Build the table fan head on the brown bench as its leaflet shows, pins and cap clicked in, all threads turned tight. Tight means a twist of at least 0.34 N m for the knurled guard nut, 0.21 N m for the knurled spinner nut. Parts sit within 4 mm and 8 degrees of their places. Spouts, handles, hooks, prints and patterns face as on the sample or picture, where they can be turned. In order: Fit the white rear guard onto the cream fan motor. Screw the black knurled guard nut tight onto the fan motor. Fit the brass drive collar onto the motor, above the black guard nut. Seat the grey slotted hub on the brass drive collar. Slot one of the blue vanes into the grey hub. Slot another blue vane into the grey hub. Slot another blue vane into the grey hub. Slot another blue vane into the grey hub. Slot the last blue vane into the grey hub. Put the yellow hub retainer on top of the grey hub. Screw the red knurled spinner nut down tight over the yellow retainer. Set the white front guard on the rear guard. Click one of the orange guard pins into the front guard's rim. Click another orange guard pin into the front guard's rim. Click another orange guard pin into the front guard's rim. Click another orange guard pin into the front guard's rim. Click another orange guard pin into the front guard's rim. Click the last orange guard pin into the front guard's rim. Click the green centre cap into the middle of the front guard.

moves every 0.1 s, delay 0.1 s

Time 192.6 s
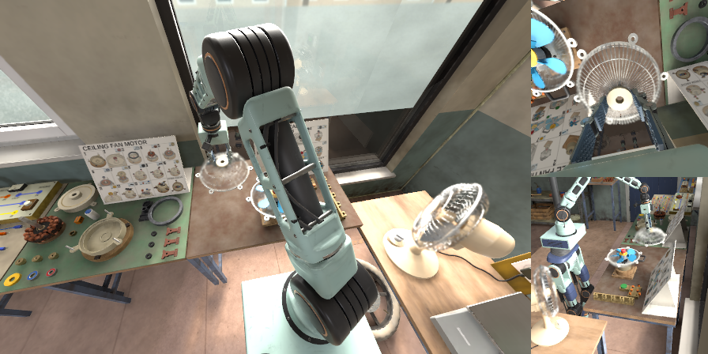C549 R455628386497599513402500481052e495519314

R546489462
R549489465
R551491468
R551494471
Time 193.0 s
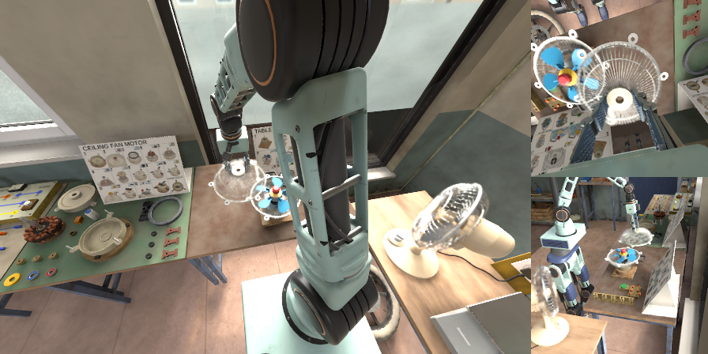C549 R475623370497599513402500481052e508506298

R545500476
R535506482
R522510489
R511511495
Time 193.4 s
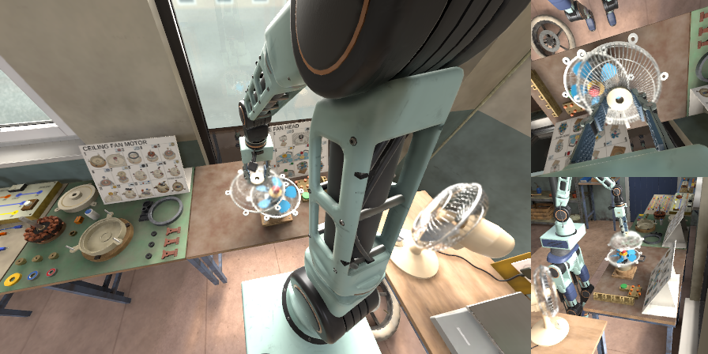C549 R493624360498599512402500481052e518501288

R504509498
R502507499
hold
hold
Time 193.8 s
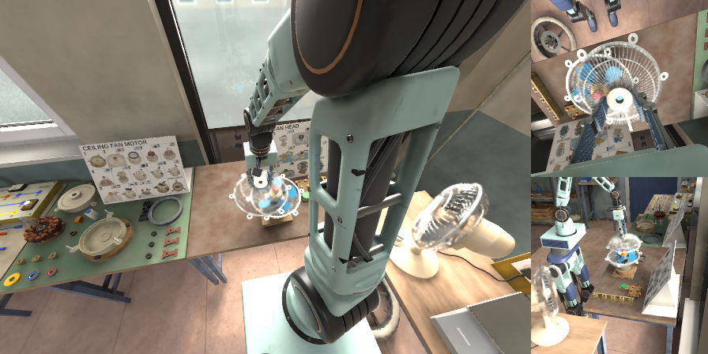C549 R495628359498599512402501481052e518501288

hold
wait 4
R508501503
R516503506
R522504508
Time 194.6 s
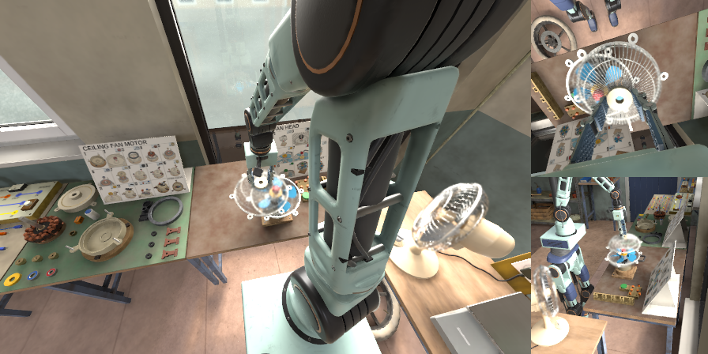C549 R496628360498599512402501481052e518501289

R525505508
R526507508
R524509508501500499500
R515514505
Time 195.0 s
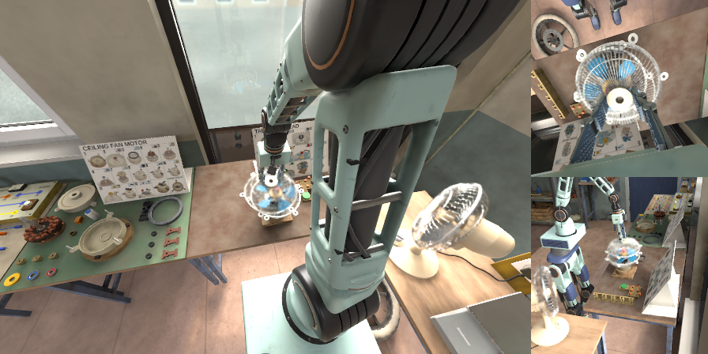C549 R506630363498599512402500481052e520502292

R506517502
R502516501
R501512500
R500508499
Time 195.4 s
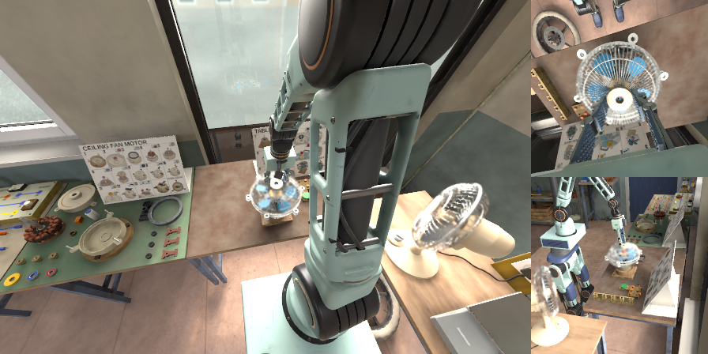C549 R511637365499599513402501481052e519504297

R499505500
hold
hold
hold
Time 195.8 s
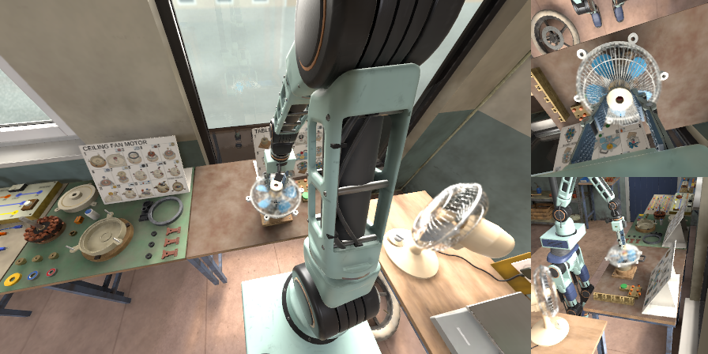C549 R511639365498599513402501481052e519504299

R500501500
R500500500500500500513
hold
hold
hold
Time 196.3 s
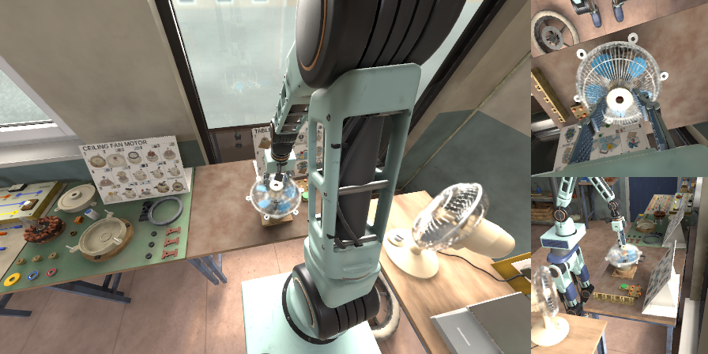C549 R511639365498599513402501481065e519504299

R500498500
R501488501
R504478504499498500460
R514472513498493500460
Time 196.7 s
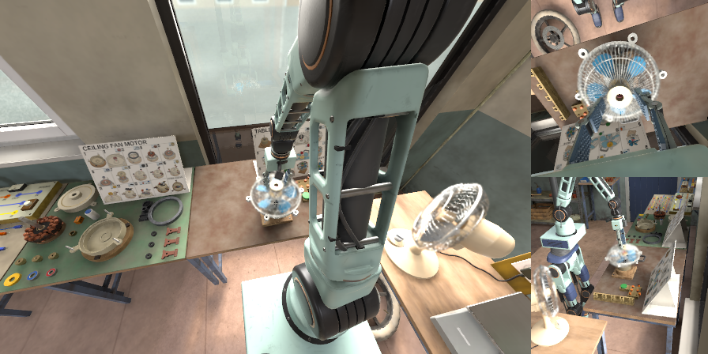C549 R511636365498599513402501481066e520504297

R524474523498488499460
R534487533497483499466
R540504538496480499500
R543517542496479498500e510523547
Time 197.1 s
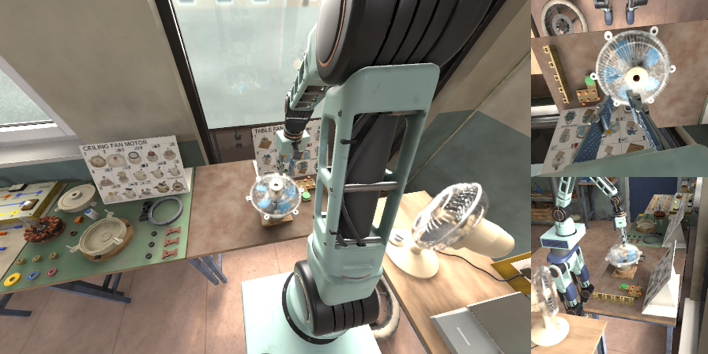C549 R523627377497600508408501461026e524504300

R542523541497479498500
R539531537497481498500
R536539533498483498500
R527545525499487498500
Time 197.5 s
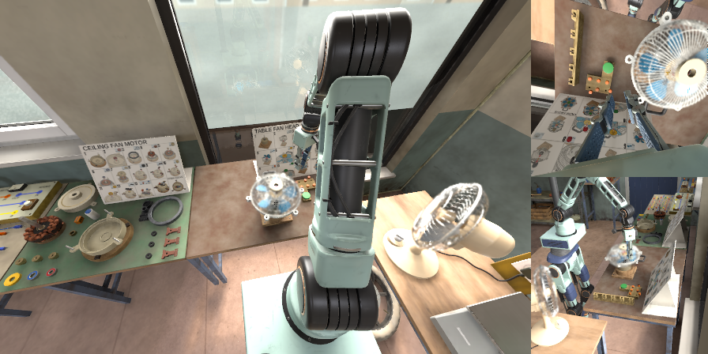C549 R540639394498600501424499436025e530516321

R519548518500490498500
R510547511501494498500
R505547506501497499500
R502544502
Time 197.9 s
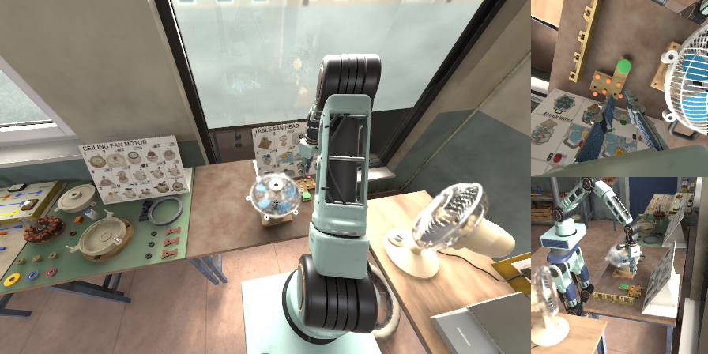C549 R548659401500600499433499426025e536531335

R500541500
R499530500
R499520500
R500512500
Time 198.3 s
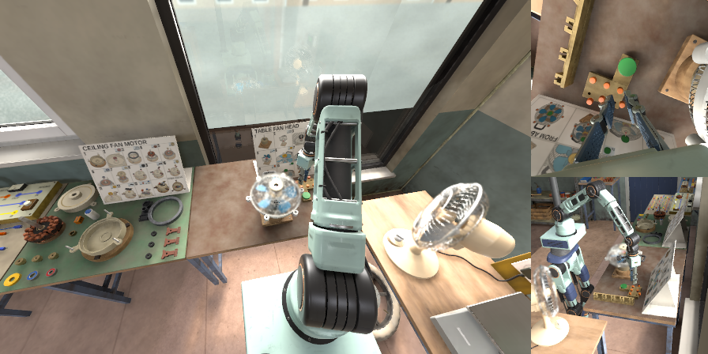C549 R548675401500600500433500426025e537541342

R500507500
R500503500
hold
hold
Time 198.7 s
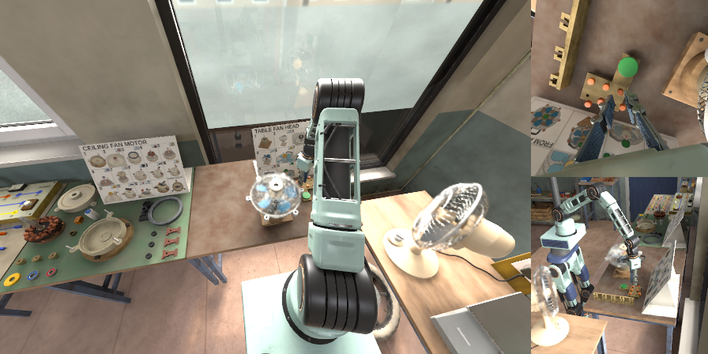C549 R548678402500600500433500426025e538543343

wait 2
R499506499
R498512498
R498513498
R499510499
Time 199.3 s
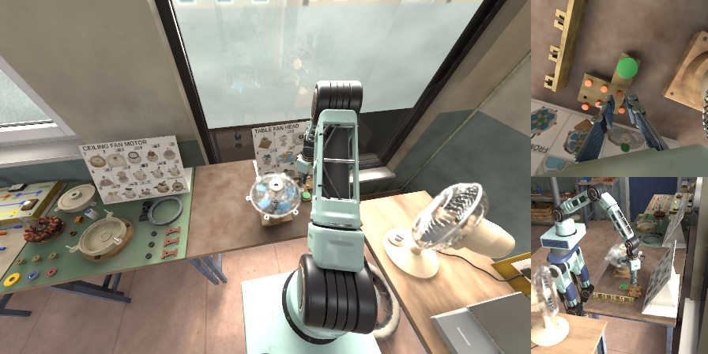C549 R548681401500600500433500426025e537545344

R500507500
R500505501
hold
hold
